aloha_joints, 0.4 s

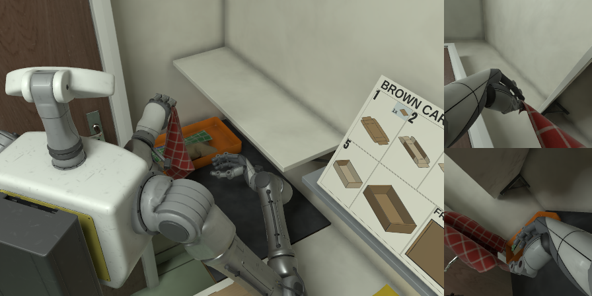R joints 5 37 -10 118 96 -48 31, 521 -137 155, -22 96 -18, 97 23 0, 39, tips 14 23 134, 25 78 135, 7 78 135, -11 79 132. L joints 28 7 -61 128 -69 -82 41, 503 2 371, 93 16 -34, -36 16 -92, 0, tips 18 -49 135, 26 -63 135, 6 -55 137, -11 -58 131. Torso joints 737. Base. Camera -462 -523 1108, 72 27 -64, 34 -94 -1
[0.495, 0.123, -1.071, 2.228, -1.199, -1.429, 0.714, 0.00, 0.018, -0.049, 0.135, 0.026, -0.063, 0.135, 0.006, -0.055, 0.137, -0.011, -0.058, 0.131, 0.084, 0.638, -0.179, 2.054, 1.682, -0.835, 0.547, 0.37, 0.014, 0.023, 0.134, 0.025, 0.078, 0.135, 0.007, 0.078, 0.135, -0.011, 0.079, 0.132, 0.737, 0.000, 0.000, 0.000]

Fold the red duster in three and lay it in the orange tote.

[0.489, 0.172, -1.129, 2.280, -1.181, -1.368, 0.764, 0.00, 0.019, -0.056, 0.132, 0.025, -0.058, 0.133, 0.006, -0.049, 0.134, -0.011, -0.059, 0.132, 0.149, 0.644, -0.160, 1.966, 1.834, -0.955, 0.462, 0.37, 0.015, 0.023, 0.134, 0.025, 0.078, 0.135, 0.007, 0.078, 0.135, -0.011, 0.078, 0.132, 0.736, 0.000, 0.000, 0.000]
